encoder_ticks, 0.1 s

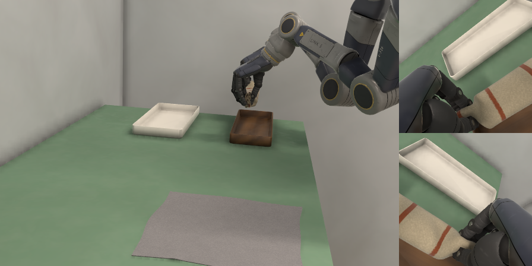R joints 33 16 21 103 28 -97 -45, 400 -419 906, 3 9 -100, 100 2 3, 0, tips 17 36 125, 23 52 126, 4 51 126, -13 47 122, -28 49 109. L joints -79 40 28 72 -43 -77 47, 405 -225 903, 2 -8 -100, -100 8 -3, 2, tips 16 -34 126, 22 -49 125, 5 -52 126, -12 -47 122, -27 -49 109. Torso joints 622. Base. Camera 363 1134 1176, 12 -96 -27, -99 -14 5
2422,2233,2288,3222,2369,942,1539,0,17,36,125,23,52,126,4,51,126,-13,47,122,-28,49,109,1153,2499,2365,2863,1561,1176,2584,2,16,-34,126,22,-49,125,5,-52,126,-12,-47,122,-27,-49,109,622,0,0,2048

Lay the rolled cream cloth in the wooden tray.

2453,2236,2302,3168,2374,964,1475,0,17,54,119,20,40,122,4,47,123,-13,48,122,-28,49,109,1143,2514,2361,2786,1539,1213,2644,0,17,-54,119,20,-40,121,5,-48,123,-12,-47,122,-27,-49,109,621,0,0,2048
